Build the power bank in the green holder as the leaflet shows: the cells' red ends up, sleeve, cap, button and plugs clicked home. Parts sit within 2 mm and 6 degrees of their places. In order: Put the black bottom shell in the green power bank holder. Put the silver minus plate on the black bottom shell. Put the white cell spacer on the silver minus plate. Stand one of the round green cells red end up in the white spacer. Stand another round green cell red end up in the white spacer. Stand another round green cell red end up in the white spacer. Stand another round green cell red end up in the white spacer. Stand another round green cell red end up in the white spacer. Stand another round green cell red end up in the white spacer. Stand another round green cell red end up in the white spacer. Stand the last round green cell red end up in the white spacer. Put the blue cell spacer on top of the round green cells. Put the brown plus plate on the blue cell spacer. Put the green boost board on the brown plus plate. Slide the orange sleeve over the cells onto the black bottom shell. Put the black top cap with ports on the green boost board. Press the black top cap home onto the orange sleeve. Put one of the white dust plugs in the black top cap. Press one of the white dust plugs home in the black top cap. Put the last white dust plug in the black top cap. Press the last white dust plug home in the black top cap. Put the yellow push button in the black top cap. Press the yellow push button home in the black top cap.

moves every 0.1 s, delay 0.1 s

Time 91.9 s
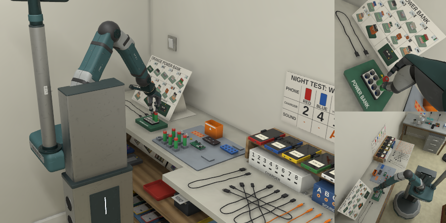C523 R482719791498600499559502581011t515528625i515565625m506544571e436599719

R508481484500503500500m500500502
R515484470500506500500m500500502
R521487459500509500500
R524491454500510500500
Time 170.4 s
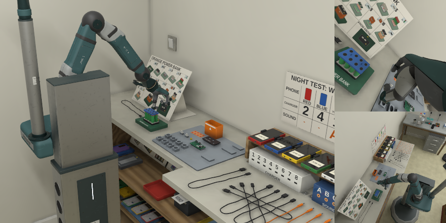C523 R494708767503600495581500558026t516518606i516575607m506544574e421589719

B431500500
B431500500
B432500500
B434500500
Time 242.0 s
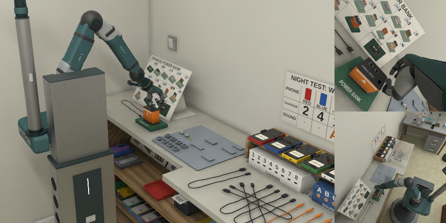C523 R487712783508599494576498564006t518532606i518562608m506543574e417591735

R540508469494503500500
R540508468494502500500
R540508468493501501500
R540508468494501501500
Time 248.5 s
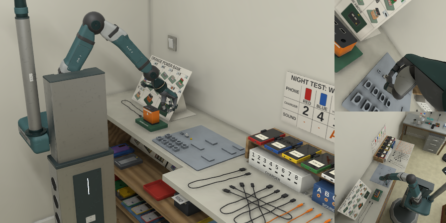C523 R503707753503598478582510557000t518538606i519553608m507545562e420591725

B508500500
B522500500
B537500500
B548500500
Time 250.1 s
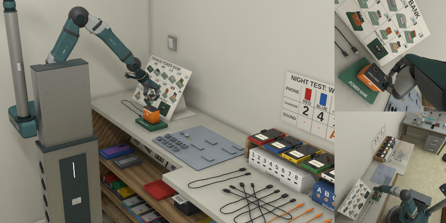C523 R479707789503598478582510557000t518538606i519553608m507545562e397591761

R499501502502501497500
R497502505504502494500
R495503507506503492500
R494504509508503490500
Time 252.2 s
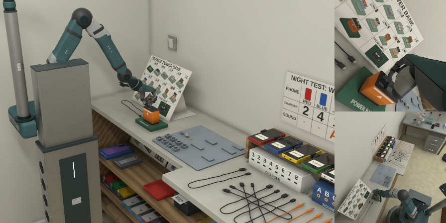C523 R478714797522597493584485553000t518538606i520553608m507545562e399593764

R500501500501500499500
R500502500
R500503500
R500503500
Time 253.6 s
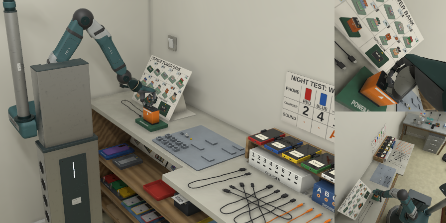C523 R478715797523597494583484553000t518535606i520556608m507545562e401593765

Ri499504500m500499508
R500499500i499501500m500500506
R500495500m500500505
R500492500
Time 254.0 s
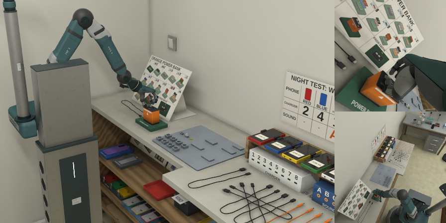C523 R478715797523597494583484553006t518532607i518562608m507544571e400593765

R500494499
hold
R500500500
hold
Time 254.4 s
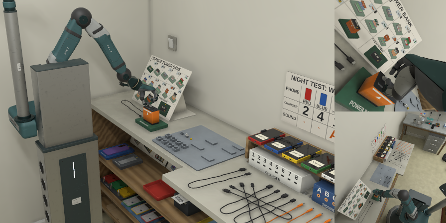C523 R478713797523597494583484553006t518532607i518562608m507543574e399592764

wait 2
Rt499505499i500495500
hold
Rt500504500i501495500
Ri500495500
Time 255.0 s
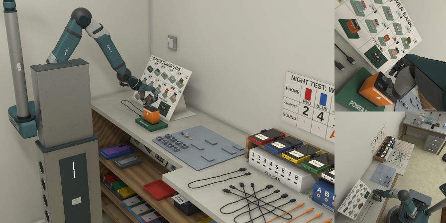C523 R478713797523597494583484553003t518534606i518560608m507543574e399592764

Ri500495500
Rt500496500i501495500
Rt500499499i500498499
Rt501507496i502493496m500500498
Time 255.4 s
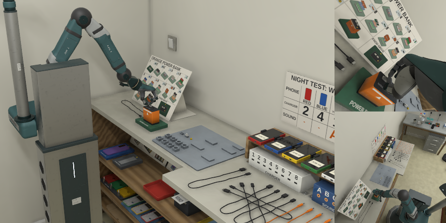C523 R478713797523597494583484553000t518536607i519554608m507543574e399592764

Rt500504500i500498500m499500500
Rt500503501
Rt499503501
Rt500504500m500500501
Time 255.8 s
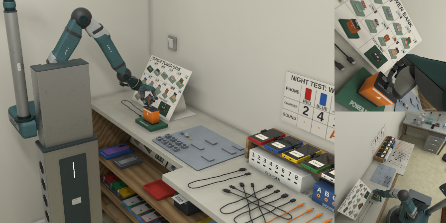C523 R478713797523597494583484553000t518538606i519551608m506543573e399592764

Rt500502499i500498499
R500502500i501497498m500500498
R499505500m500500497
R499506500m500500497
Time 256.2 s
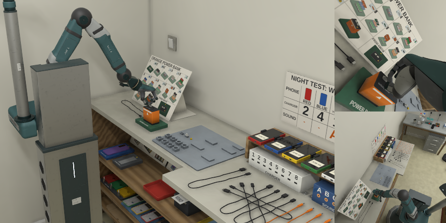C523 R478713797523597494583484553000t517540606i519551608m506543574e399592764

R499506499t501505497i501495497m500500497
R500508499t502512493i502489493m500500497
R500509500t503518488i503483488m500500497
R500509500t503519488m500500497
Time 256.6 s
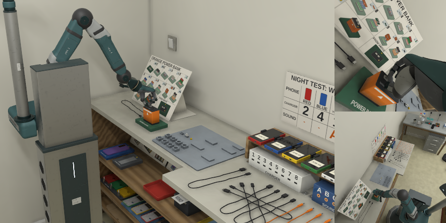C523 R478715797523597494583483552000t517540605i520550606m506543569e400593765

Rm500500497
R500509499m500500497
Rm500500497
R500509499m500501498
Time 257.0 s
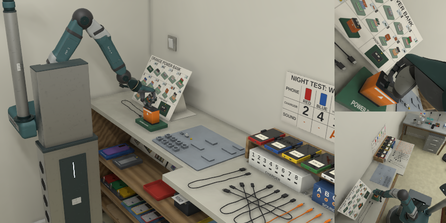C523 R478715797524597495583483552000t517541605i520550606m506543565e400593765

R500504499t503516490i503485490
R500496499t502507496i501495496m500501503
R500488499t501496501i499507501m500499505
R500480498t500491503i498512502m500499508
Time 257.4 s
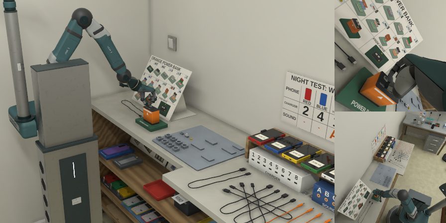C523 R478714797523597494583484553000t517541605i520551606m506544566e399593764

R500482498t500491503
R500491500t500494501i499506501m500500505
hold
hold
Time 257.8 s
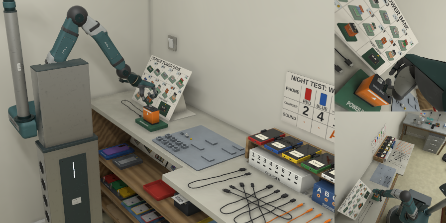C523 R478708797523597494583484553005t518532607i518562608m506543573e395590762

hold
B498500500
B490500500
B479500500
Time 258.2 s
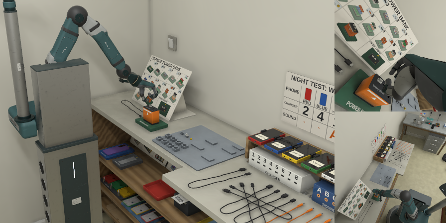C523 R478708796523597494583484553006t518532607i518562608m506543574e395590762

B467500500
B457500500
B449500499
B443500499
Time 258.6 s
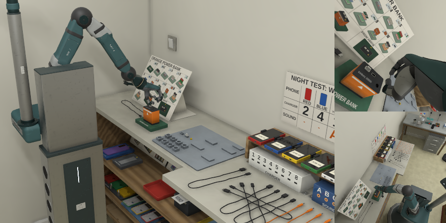C523 R485708786523597494583484553006t518532607i518562608m506543574e402590751

B438500500
B434500500
B433500500
B434500499
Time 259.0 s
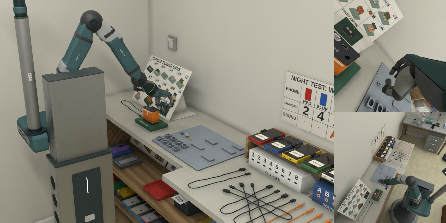C523 R501708760523597494584484552006t518532607i518562608m506543574e416590729

B437500499
B442500500
B449500500
B457500500
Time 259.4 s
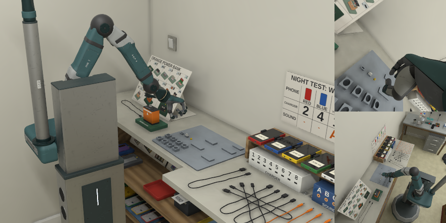C523 R516708738523597494584484552006t518532607i518562608m506543574e431590706

B466500500
B476500500
B488500500
hold
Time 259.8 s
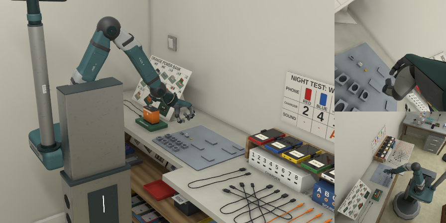C523 R523708727523597494584484552006t518532607i518562608m506543574e440590693

hold
hold
hold
R502509509500499503500
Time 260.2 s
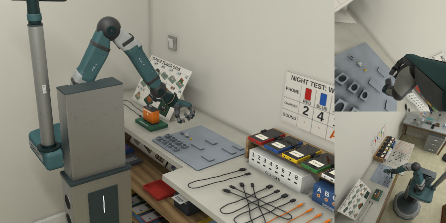C523 R523708727523597494584484552006t518532607i518562608m506543574e440590693

R503518520499498507500
R506526529498497511500
R507531533497497512500
R506533536497497512500
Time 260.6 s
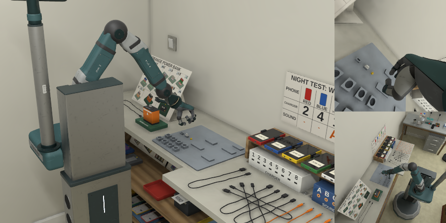C523 R525716736511599492583495555006t518532607i518562608m506543574e446594697

R506533536497498512500
R504529527498499509500
R502523516499499505500
R500512507
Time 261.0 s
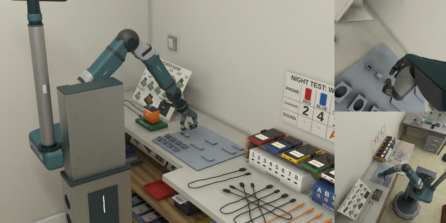C523 R526730748496599488581510557006t518532607i518562608m506543574e457605707

R499504502
hold
hold
R498506503501501500500
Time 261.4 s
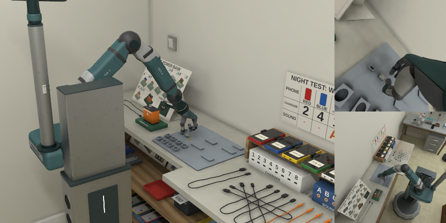C523 R526732749496599488581511558006t518532607i518562608m506543574e459608709

R496512506
R497514504501501500500
R499511501
R499507500
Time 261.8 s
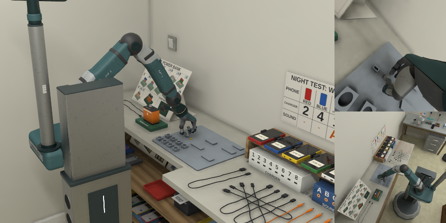C523 R525737750495599489582510557006t518532607i518562608m506543574e460610711

R500502501500500500500
hold
hold
Rt500505500i501495500
hold
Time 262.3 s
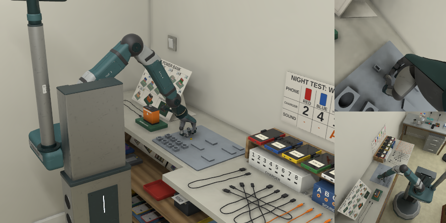C523 R525738751495599489582510557006t518532607i518562608m506543574e461611711

Ri500495500
Ri500495500
Rt500497499i500499499
Rt500500498i500497498m500500499
